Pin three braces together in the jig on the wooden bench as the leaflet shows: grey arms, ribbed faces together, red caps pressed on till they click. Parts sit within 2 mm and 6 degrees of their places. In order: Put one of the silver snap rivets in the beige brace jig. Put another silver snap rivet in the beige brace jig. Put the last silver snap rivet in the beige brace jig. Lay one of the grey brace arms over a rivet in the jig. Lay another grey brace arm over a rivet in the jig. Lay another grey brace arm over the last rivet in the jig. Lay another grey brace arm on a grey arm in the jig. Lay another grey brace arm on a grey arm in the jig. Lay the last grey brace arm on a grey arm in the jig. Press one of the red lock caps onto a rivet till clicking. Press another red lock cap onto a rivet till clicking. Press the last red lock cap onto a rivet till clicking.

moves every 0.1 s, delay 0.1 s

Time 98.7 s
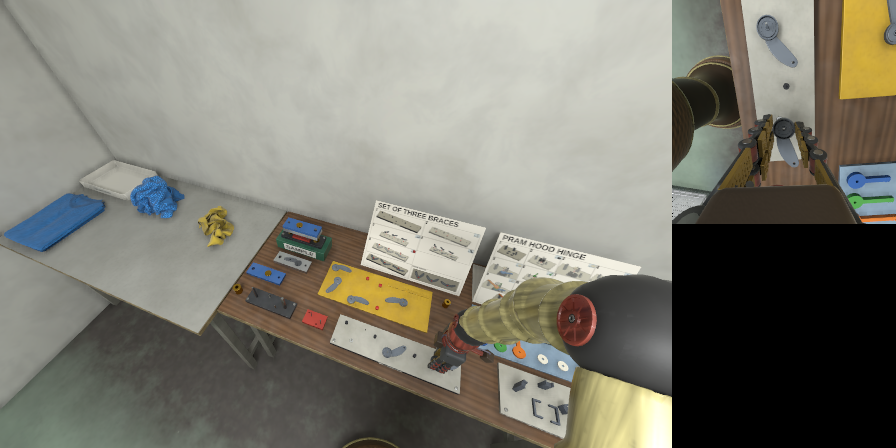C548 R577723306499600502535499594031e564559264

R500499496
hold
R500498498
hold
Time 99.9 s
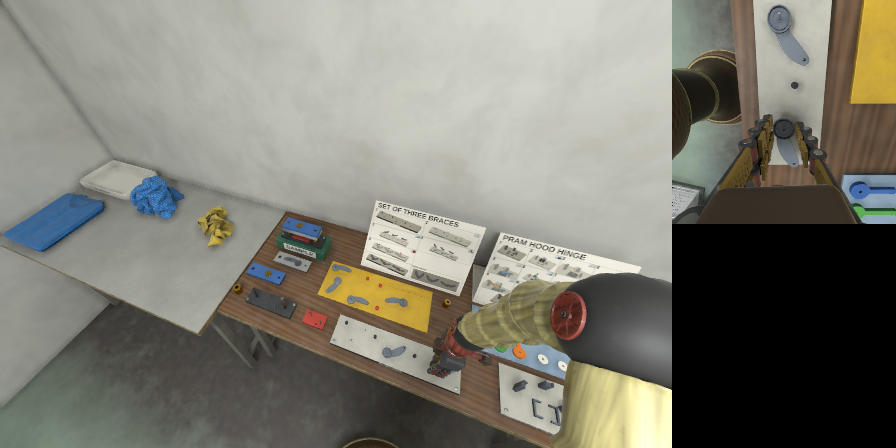C548 R577728304499600501531499595031e565561266

R500504499
R500505499
R500508498
R500509498
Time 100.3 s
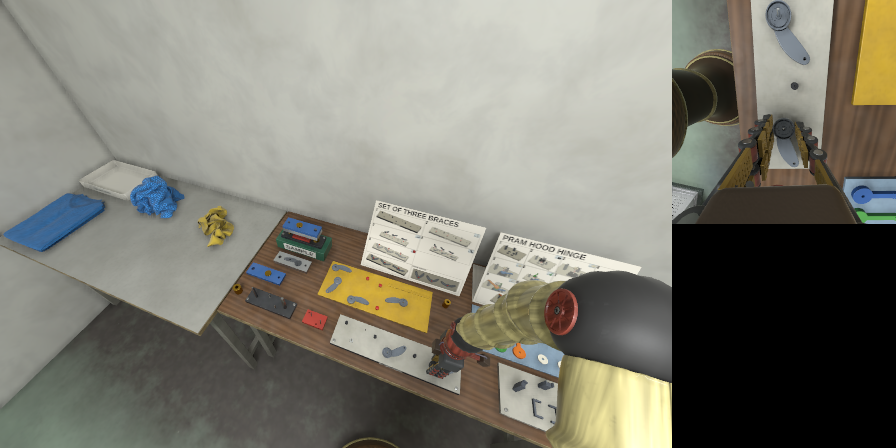C548 R577731304499600501531499595031e566563268

R500509498
R501506499
R500503499
R500500499
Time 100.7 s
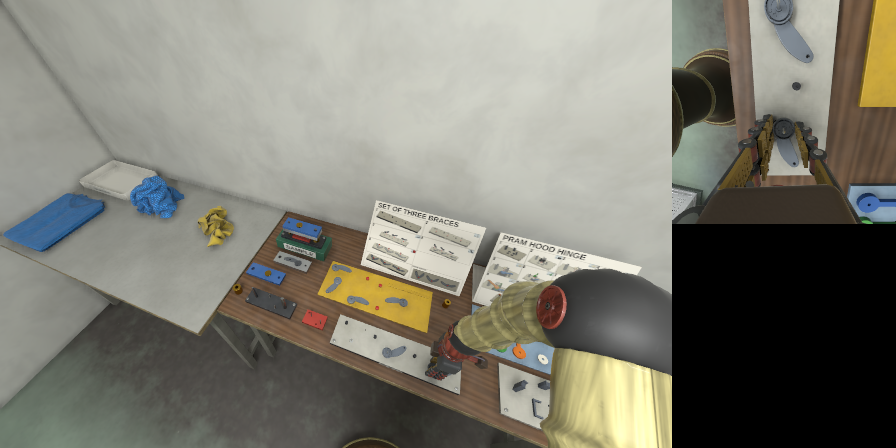C548 R577735304499600501531499595031e567566270

hold
hold
R500499499500500501512
hold
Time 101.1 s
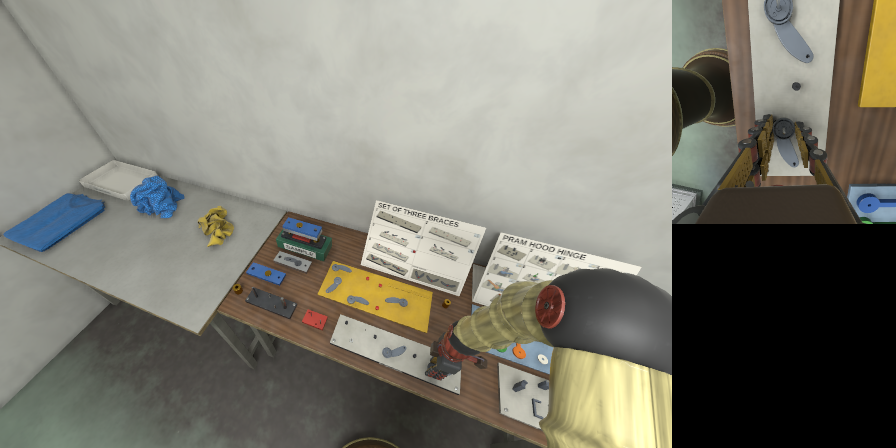C548 R577735304499600501531499595031e567567271

R500499499500500500500
hold
hold
hold
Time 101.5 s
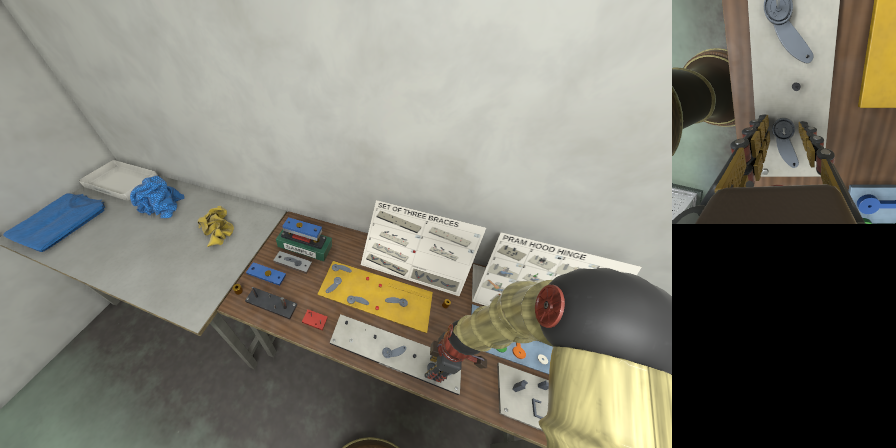C548 R577735304499600501531499595044e567567271

R500496499
R501491499
R500486501
R498481506
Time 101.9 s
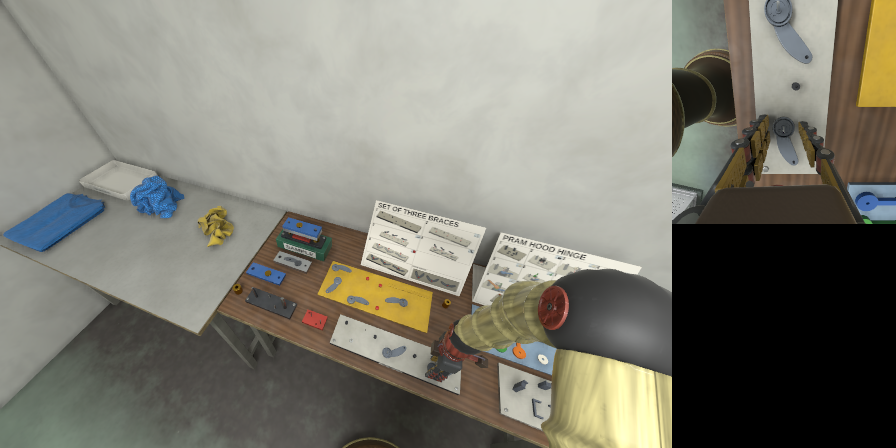C548 R577733304499600501531499595044e566566270

R495481519500501500500
R492486536
R490492550500502500500
R488496557500502500500
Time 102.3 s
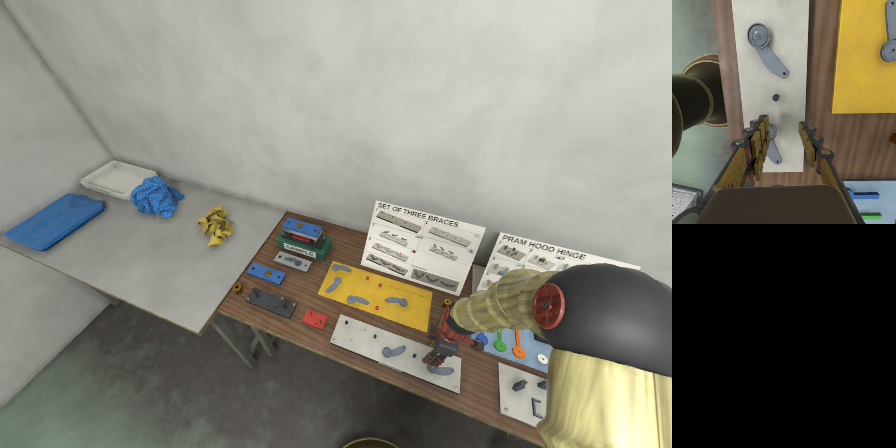C548 R574727316499600501532499595044e563563270

R487498559500502500500
R486498559501502500500
R487499558501502500500
R487501557501502500500
